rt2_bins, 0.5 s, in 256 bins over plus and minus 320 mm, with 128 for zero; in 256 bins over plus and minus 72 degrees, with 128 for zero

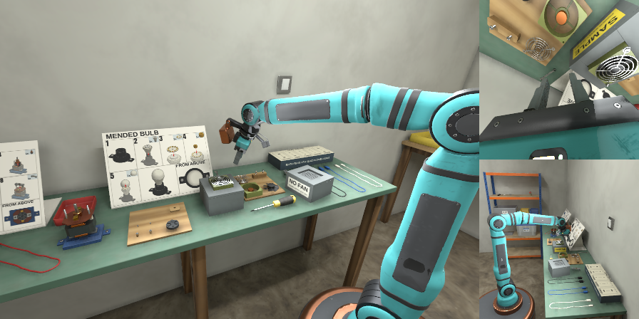R 689 37 163, 39 -1 -92, -47 86 -21, 40. Camera 63 644 521, 66 -65 -39, -69 -72 2

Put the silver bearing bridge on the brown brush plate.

0 114 73 120 141 129 80 163
